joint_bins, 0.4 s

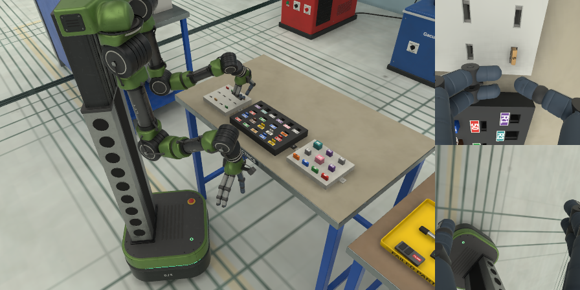R joints 31 -2 122 14 -110 98, 379 -446 77, -14 -44 -89, -57 -70 43, 126, tips 0 -75 146, 12 74 147, -12 74 147. L joints -10 -3 116 -29 -80 -140, 498 208 52, 5 3 -100, 83 55 6, 14, tips 0 16 129, 12 -15 130, -12 -15 130. Torso joints 685. Base. Camera 344 -1299 1080, 0 75 -66, 100 -6 -7

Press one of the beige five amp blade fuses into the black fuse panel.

128 128 128 128 128 128 255 128 128 128 128 128 128 128 128 128 131 125 122 129 137 130 28 128 128 128 128 128 128 128 128 128 128 128 128 128
